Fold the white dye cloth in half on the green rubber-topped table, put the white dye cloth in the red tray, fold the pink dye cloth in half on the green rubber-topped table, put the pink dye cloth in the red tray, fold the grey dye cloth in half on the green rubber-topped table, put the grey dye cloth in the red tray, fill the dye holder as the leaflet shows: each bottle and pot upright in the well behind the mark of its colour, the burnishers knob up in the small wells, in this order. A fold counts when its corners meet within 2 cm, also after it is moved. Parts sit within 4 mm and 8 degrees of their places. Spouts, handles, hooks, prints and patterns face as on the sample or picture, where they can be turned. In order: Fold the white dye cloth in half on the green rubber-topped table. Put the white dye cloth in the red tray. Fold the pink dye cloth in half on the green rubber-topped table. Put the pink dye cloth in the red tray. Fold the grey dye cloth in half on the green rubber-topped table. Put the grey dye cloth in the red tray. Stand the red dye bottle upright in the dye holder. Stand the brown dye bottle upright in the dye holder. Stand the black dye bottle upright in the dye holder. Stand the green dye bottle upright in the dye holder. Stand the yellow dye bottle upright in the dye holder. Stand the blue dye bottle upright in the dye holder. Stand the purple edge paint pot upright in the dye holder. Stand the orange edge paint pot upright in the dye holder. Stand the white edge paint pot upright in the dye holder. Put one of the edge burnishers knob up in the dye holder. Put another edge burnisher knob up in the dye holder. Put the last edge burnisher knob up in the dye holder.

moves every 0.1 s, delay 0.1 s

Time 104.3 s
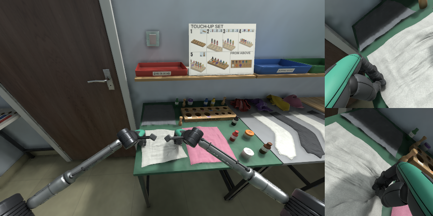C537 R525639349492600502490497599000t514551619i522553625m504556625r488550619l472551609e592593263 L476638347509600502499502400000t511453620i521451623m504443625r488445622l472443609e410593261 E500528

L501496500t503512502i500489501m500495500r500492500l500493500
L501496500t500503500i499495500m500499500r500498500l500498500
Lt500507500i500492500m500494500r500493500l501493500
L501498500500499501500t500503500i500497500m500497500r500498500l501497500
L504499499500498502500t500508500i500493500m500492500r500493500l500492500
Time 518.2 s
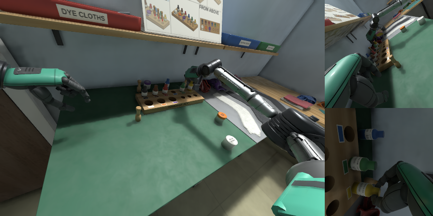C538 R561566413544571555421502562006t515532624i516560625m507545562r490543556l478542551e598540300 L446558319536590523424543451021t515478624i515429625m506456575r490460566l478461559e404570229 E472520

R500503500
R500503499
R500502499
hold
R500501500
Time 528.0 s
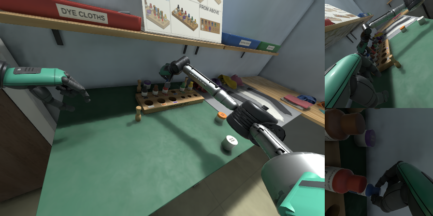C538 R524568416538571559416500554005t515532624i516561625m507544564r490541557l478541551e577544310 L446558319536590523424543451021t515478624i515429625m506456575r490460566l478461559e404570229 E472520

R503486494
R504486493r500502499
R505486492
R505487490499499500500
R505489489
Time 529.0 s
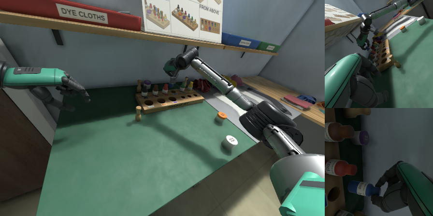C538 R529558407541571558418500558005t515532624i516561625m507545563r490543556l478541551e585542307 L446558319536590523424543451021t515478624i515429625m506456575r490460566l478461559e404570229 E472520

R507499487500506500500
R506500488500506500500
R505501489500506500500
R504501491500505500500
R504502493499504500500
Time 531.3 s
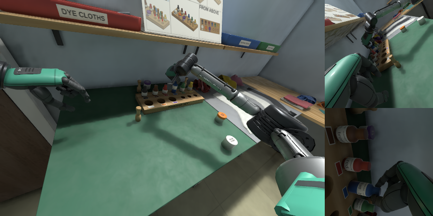C538 R533563398549571551428500569005t515532624i516561625m507545563r490543556l478541551e591542304 L446558319536590523424543451021t515478624i515429625m506456575r490460566l478461559e404570229 E472520

R500505500
R500505500t502511497
R500505500
R500504499
R500504499
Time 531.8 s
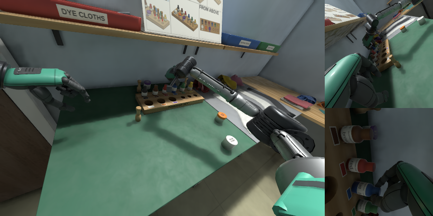C538 R533565398549571551428500569005t516532624i516561625m507545563r490543556l478541551e591543304 L446558319536590523424543451021t515478624i515429625m506456575r490460566l478461559e404570229 E472520

R500504500
R501504500
R500503500
R500502499
R500501499
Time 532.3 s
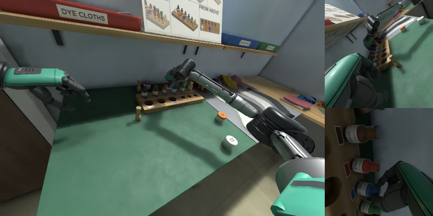C538 R533568398549571551427500569005t515532624i516561625m507545563r490543556l478541551e591544304 L446558319536590523424543451021t515478624i515429625m506456575r490460566l478461559e404570229 E472520

hold
R500501500
hold
R500499500
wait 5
Rt501508498i501493498
Rt500503499i500498499
Rt500499500i500501500
Ri500501500
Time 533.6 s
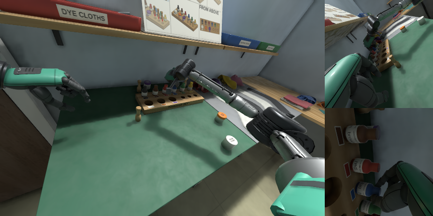C538 R533568398549571551428500569008t515531624i515563625m507545563r490543556l478541551e591544304 L446558319536590523424543451021t515478624i515429625m506456575r490460566l478461559e404570229 E472520

Rt500498500i500501500
Rt500498500i500502500
Rt500494500i500506500m500500502r500499501l500499501
Rt500493500i500507500m500500504r500499502l501498503
Rt500494500m500500506r500498506l501498505
Ri500503500m499500506r500499504l500499503
Rm499500506r500497504l500500502
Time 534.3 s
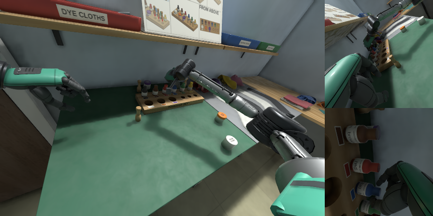C538 R533568398549571551428500569019t515523624i515570625m507545568r490541560l479539555e591544304 L446558319536590523424543451021t515478624i515429625m506456575r490460566l478461559e404570229 E472520

Rm500499505r500499505l500500502
Rm500500502
Rm500500502
Rm500500501l500500502
Rr500500501
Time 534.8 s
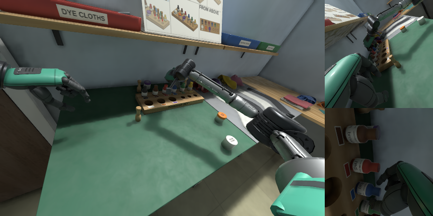C538 R533568398549571551428500569020t515523624i516571625m506544574r490540566l478539558e591544304 L446558319536590523424543451021t515478624i515429625m506456575r490460566l478461559e404570229 E472520

hold
Rl501500501
R500498500
R500496500
R500492499
R501488499
R501485500
R500485500t500499500i499501500
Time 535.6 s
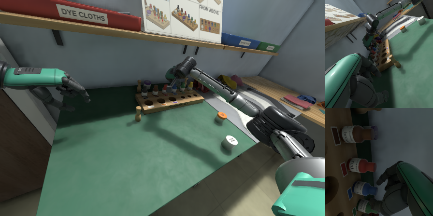C538 R533565398549571551428500569020t515523624i516571625m506544574r490540566l479539559e591543304 L446558319536590523424543451021t515478624i515429625m506456575r490460566l478461559e404570229 E472520

R498489499500498500500
R497494499501497500500t500497500i499502500
R493497499501496500500i500502500
R489498499501495499500t500497500i500502500
R484498499501495499500i500502500
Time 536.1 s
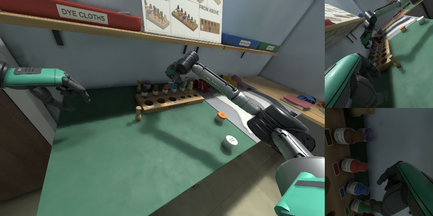C538 R531560398546570554424500565023t515520624i515573625m506544574r490540566l479539559e590542305 L446558319536590523424543451021t515478624i515429625m506456575r490460566l478461559e404570229 E472520

R482499499501495499500t500498500i500502500
R480499499501495499500t500498500i500502500
R479499499501495499500t500498500i500502500
R479499499501495499500t500498500i500502500
R481499500502496500500t500498500i500502500
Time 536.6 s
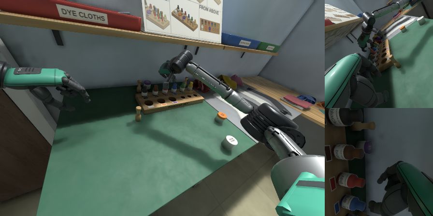C538 R521559398543568559419500559027t515518624i515576625m506544574r490540566l479539559e586543307 L446558319536590523424543451021t515478624i515429625m506456575r490460566l478461559e404570229 E472520

R483500501501496500500t500498500i500502500
R484501502500497500500t500498500i500502500
R485501503500498500500i500502500
R485502504500498501500t501498500i500502500
R486504505499498501500
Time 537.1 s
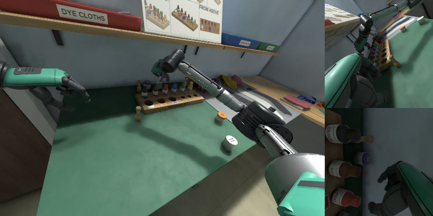C538 R511560399539568562416500554031t514515624i515579625m506544574r490540566l479539559e579544310 L446558319536590523424543451021t515478624i515429625m506456575r490460566l478461559e404570229 E472520

R486506505t500498500i500502500
R486506506499499501500t500498500
R486507506499498501500t500498500i500502500
R487507506
R487508507499499500500t500498500e487498503
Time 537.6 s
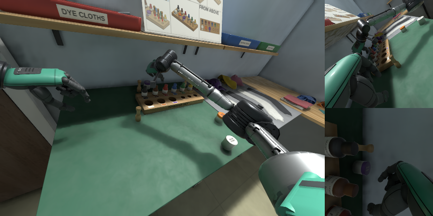C538 R505563402537569562414500551035t515513624i515581625m506544574r490540566l479539559e573545311 L446558319536590523424543451021t515478624i515429625m506456575r490460566l478461559e404570229 E472520

R487508508499499501500i500501500
R488507508499499501500
R489507508498499501500
R489506508497499502500
R489506509497500502500
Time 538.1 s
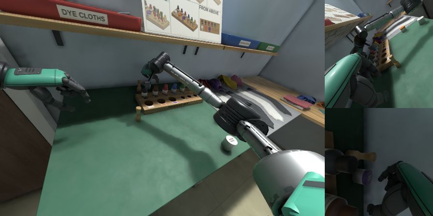C538 R497568407535572560413500550037t515511624i515583625m506544574r490540566l479539559e564545313 L446558319536590523424543451021t515478624i515429625m506456575r490460566l478461559e404570229 E472520

R489506509498500502500
R490506508498500502500
R492506507498500502500
R494504506498500501500
R496503505
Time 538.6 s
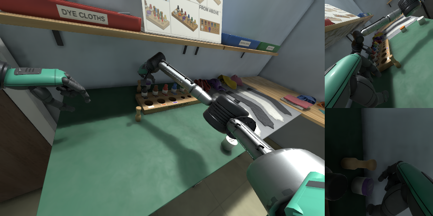C538 R492571411532576557413500550037t515511624i515583625m506544574r490540566l479539559e557545314 L446558319536590523424543451021t515478624i515429625m506456575r490460566l478461559e404570229 E472520

R497501503
R498501501500500501500
hold
R500500500
hold
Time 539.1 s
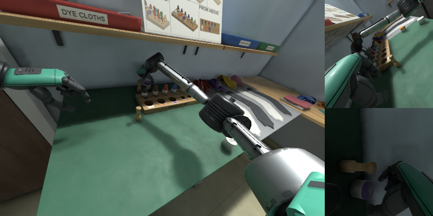C538 R491573413532577556413499550037t515511624i515583625m506544574r490540566l479539559e554545314 L446558319536590523424543451021t515478624i515429625m506456575r490460566l478461559e404570229 E472520

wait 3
R501501500
R501503500
R500504500
R500505500
R500505500
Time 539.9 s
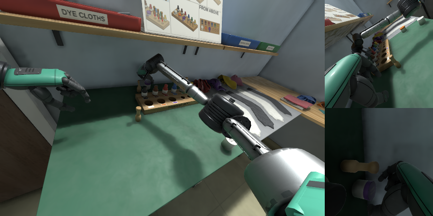C538 R491574413532577556413499550037t515511624i515583625m506544574r490540566l479539559e554545314 L446558319536590523424543451021t515478624i515429625m506456575r490460566l478461559e404570229 E472520

R500505500
R500505500
R500505500
R501505500499500499500
R501504500
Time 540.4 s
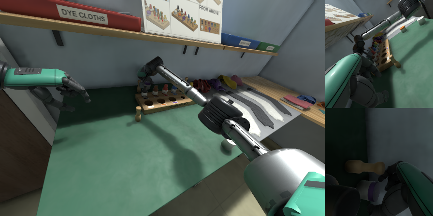C538 R491577413532577556413500550037t515511624i515583625m506544574r490540566l479539559e553546313 L446558319536590523424543451021t515478624i515429625m506456575r490460566l478461559e404570229 E472520

hold
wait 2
Rt500504500i500496500
R500500500t500510500i500490500
Rt500503500i500498500
Rt501507499i501494499m500500499r500500498l500500499
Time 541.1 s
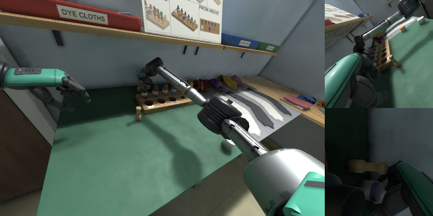C538 R491578413532577555413501550028t515517624i515576625m506544574r490540566l479539559e553546313 L446558319536590523424543451021t515478624i515429625m506456575r490460566l478461559e404570229 E472520

Rt501512498i502489498m500500497r500500497l500500497
Rt501515498i502485498r500500497
Ri501487498m500500497r500500497
Rt501514498i501487498m500500497r500500497l501501498
Rm500500497r500500497l501501498
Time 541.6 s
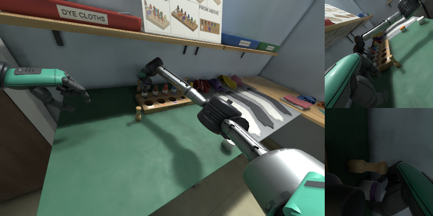C538 R491578413532577555413501550024t515520624i515574625m506544570r490540562l479539556e553546313 L446558319536590523424543451021t515478624i515429625m506456575r490460566l478461559e404570229 E472520

Rm500500497r500500497l501501498
Rm500500497r500500497l500500498
hold
Rm500500497r500501498l500500498
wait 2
R500498499m500501498r499501499l500501499
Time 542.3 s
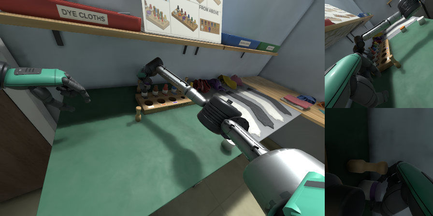C538 R491578413532577555413501550024t515520624i515574625m507544564r491541558l479540552e553546313 L446558319536590523424543451021t515478624i515429625m506456575r490460566l478461559e404570229 E472520

R501496499
R502493498
R503490497501500501500r500501499l500501499
R504487496
R506487495
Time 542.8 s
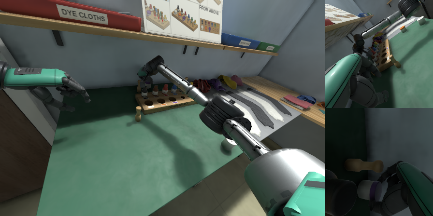C538 R492574412532577556413500550024t515520624i516574625m506545563r490542556l478542551e556546314 L446558319536590523424543451021t515478624i515429625m506456575r490460566l478461559e404570229 E472520

R508487493501499501500
R510489492501498502500
R512491490501498503500
R513492489501499503500
R513493489502499503500
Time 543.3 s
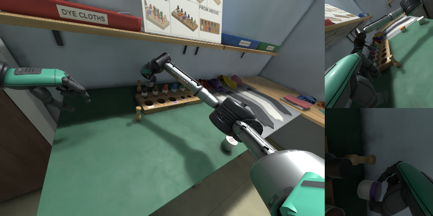C538 R497569408528576558412496548024t515520624i516574625m506545563r490542556l478542551e563546313 L446558319536590523424543451021t515478624i515429625m506456575r490460566l478461559e404570229 E472520

R513492489502498503500
R512492489501498503500e524498495
R511491489501499503500
R509489490501499503500
R508487492501498503500
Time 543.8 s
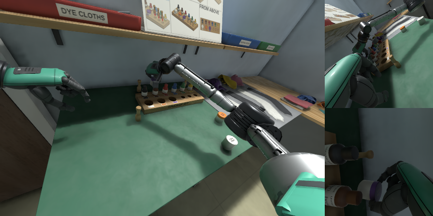C538 R503565402522576561412490545024t515520624i516574625m506545563r490542556l478542551e576546310 L446558319536590523424543451021t515478624i515429625m506456575r490460566l478461559e404570229 E472520

R507485493501498502500
R507484493501499502500
R506483493501499502500
R506485493501499502500
R506486492501499502500
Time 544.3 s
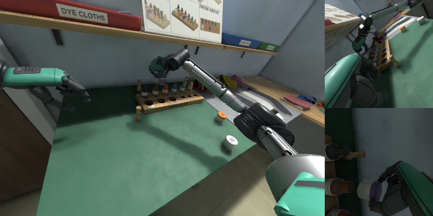C538 R506557398517575563411484542024t515520624i516574625m506545563r490542556l478542551e583544308 L446558319536590523424543451021t515478624i515429625m506456575r490460566l478461559e404570229 E472520

R507488491
R507490489499501500500
R508492488499502499500
R508493487499503499500
R509494486499503498500
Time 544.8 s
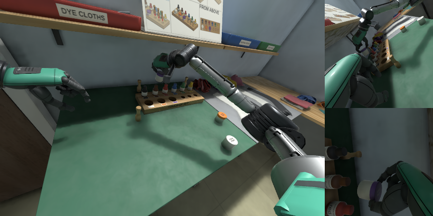C538 R510552393518576563412485544024t515520624i516574625m506545563r490542556l478542551e588543306 L446558319536590523424543451021t515478624i515429625m506456575r490460566l478461559e404570229 E472520

R509495486499503498500
R509497486499503498500
R510499487498504497500
R511500488497505496500
R512501489498505496500
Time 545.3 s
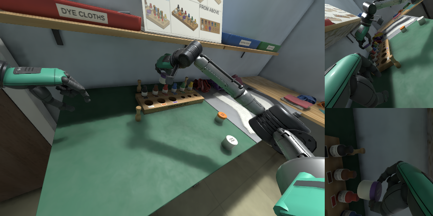C538 R516551386526576559414490551024t515520624i516574625m506545563r490542556l478542551e592542304 L446558319536590523424543451021t515478624i515429625m506456575r490460566l478461559e404570229 E472520

R512503489498505496500
R513504489497505496500
R513504490497505497500
R512505492498505497500
R512506494498505497500
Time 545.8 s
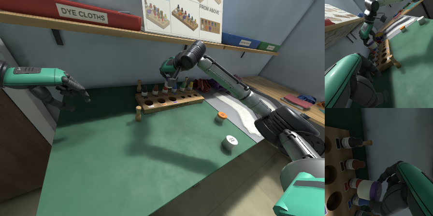C538 R522553380536577553419497558024t515520624i516574625m506545563r490542556l478542551e595541302 L446558319536590523424543451021t515478624i515429625m506456575r490460566l478461559e404570229 E472520

R512508495498504498500
R512509495499504499500
R511511496500504500500
R510513497500504500500e508498494
R507515498
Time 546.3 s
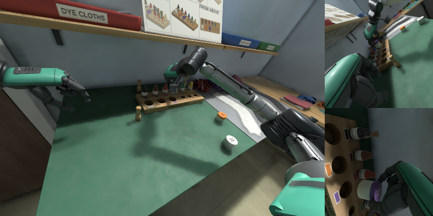C538 R529559378541577549423500564024t515520624i516574625m506545563r490542556l478542551e599541299 L446558319536590523424543451021t515478624i515429625m506456575r490460566l478461559e404570229 E472520

R504514499500502500500
R502514499
R502512500
R501510500
R501507500
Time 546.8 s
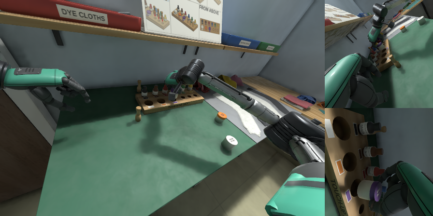C538 R530566378542577548425500566024t515520624i516574625m506545563r490542556l478542551e600542298 L446558319536590523424543451021t515478624i515429625m506456575r490460566l478461559e404570229 E472520

R500505499
R500503499
R500501500
hold
hold
hold
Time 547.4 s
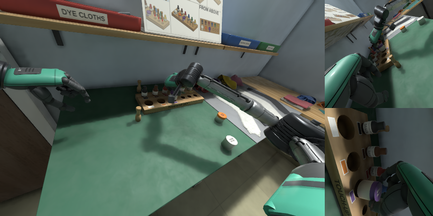C538 R530568378542577548425500566024t515520624i516574625m506545563r490542556l478542551e601542297 L446558319536590523424543451021t515478624i515429625m506456575r490460566l478461559e404570229 E472520

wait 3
R500500500
R499502501499500499500
R499503501
R500504500
R500504500
R500504500
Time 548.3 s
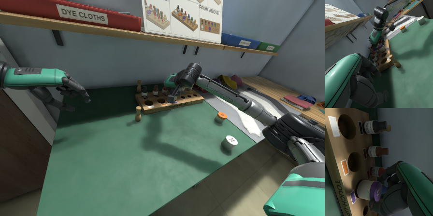C538 R530569378543577548425501566024t515520624i516574625m506545563r490542556l478542551e600543298 L446558319536590523424543451021t515478624i515429625m506456575r490460566l478461559e404570229 E472520

R500505499
R500505499
R500505499
R500505500
R500505500
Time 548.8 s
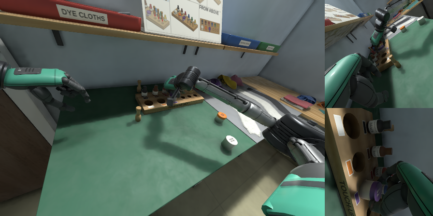C538 R530572378543577548425501566024t515520624i516574625m506545563r490542556l478542551e600543298 L446558319536590523424543451021t515478624i515429625m506456575r490460566l478461559e404570229 E472520

R500505500
R500505499
R500504499
R500503499t502514497r500501499
R500502500
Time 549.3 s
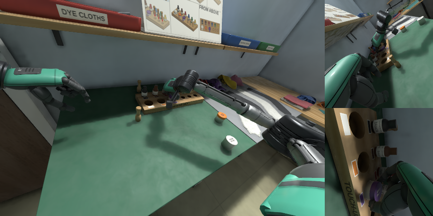C538 R530575378543577548425501566024t515520624i516574625m506545563r490542556l478542551e600544297 L446558319536590523424543451021t515478624i515429625m506456575r490460566l478461559e404570229 E472520

R500502500
hold
R500500500
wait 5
Rt502513498i501487498
Rt501506499i501494499
Rt500499500i501500500
Ri500501500
Rt500499500i500502500
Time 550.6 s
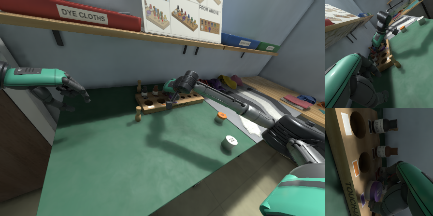C538 R530576378543577548425501566028t515518624i515577625m506545563r490543556l478542551e600544297 L446558319536590523424543451021t515478624i515429625m506456575r490460566l478461559e404570229 E472520

Rt500498500i500502500
Rt500497500i500503500
Rt500494500i500505500m500499505r500499502l500499501
Rm500498507r500498506l501498505
Rm500499508r500499504l500498504
Rm500500506r500499507l501498506
Rm500500504
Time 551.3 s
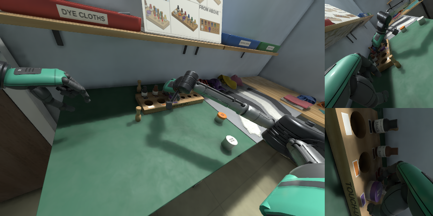C538 R530576378543577548425501566035t515512624i515582625m506543571r490541561l478539555e600544297 L446558319536590523424543451021t515478624i515429625m506456575r490460566l478461559e404570229 E472520

Rm500500503r500499505l501500504
Rl500500502
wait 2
R500498499
R500496499
R499493499
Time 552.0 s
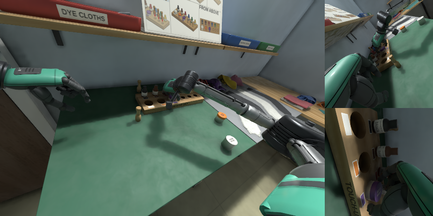C538 R530575378543577548425501566035t515512624i515582625m506543574r490540566l479539559e600544297 L446558319536590523424543451021t515478624i515429625m506456575r490460566l478461559e404570229 E472520

R498489498
R498485497
R499483497
R501484497
R504487496500501500500
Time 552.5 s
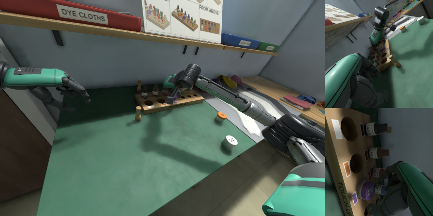C538 R529568377543577548425501566035t515512624i515582625m506543574r490540566l479539559e600543298 L446558319536590523424543451021t515478624i515429625m506456575r490460566l478461559e404570229 E472520

R508488496t500499500i500501500
R512489495500502500500
R515489494
R517490493500501500500
R520491493500501500500t500499500i500501500
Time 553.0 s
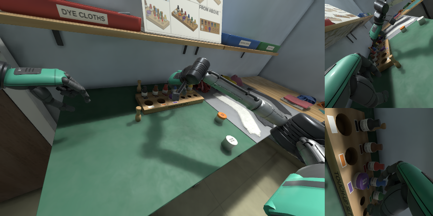C538 R536562374543577547426501567037t515511624i515582625m506543574r490540566l479539559e605540294 L446558319536590523424543451021t515478624i515429625m506456575r490460566l478461559e404570229 E472520

R522492493500502500500
R522492493
R523493492500502500500
R523495492t500499500i500501500
R523496492500501500500t499500500
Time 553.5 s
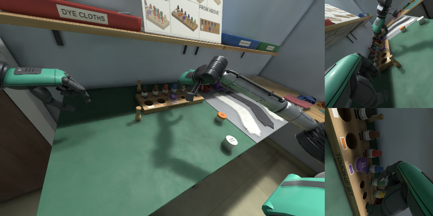C538 R547559370545577546428500569038t515510624i515583625m506543574r490540566l479539559e613534286 L446558319536590523424543451021t515478624i515429625m506456575r490460566l478461559e404570229 E472520

R522497493500501500500t500499500
R521498493500502500500
R520499493500502500500
R519500493500502500500
R520500493500502500500
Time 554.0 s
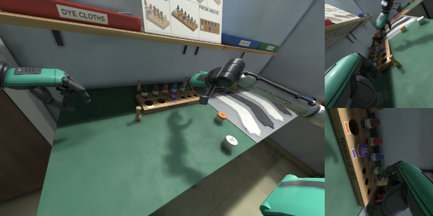C538 R557558367546577545430500571039t515510624i515584625m506543574r490540566l479539559e618528277 L446558319536590523424543451021t515478624i515429625m506456575r490460566l478461559e404570229 E472520

R520501493500502500500
R520501492
R521502492500502500500
R521502493
R521502493500502500500e506493480
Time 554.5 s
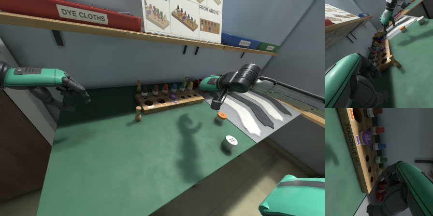C538 R569559362547576544432500574039t515509624i515584625m506543574r490540566l479539559e623521265 L446558319536590523424543451021t515478624i515429625m506456575r490460566l478461559e404570229 E472520

R521502492
R520502492500502500500
R520503493
R519504493499502500500
R518504493
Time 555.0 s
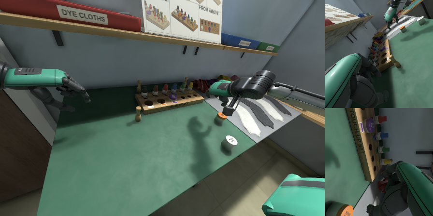C538 R580561358549576542435500576039t515509624i515584625m506543574r490540566l479539559e625517255 L446558319536590523424543451021t515478624i515429625m506456575r490460566l478461559e404570229 E472520

R517504494500502500500
R516504494
R515505494500502500500
R514507495
R513510496
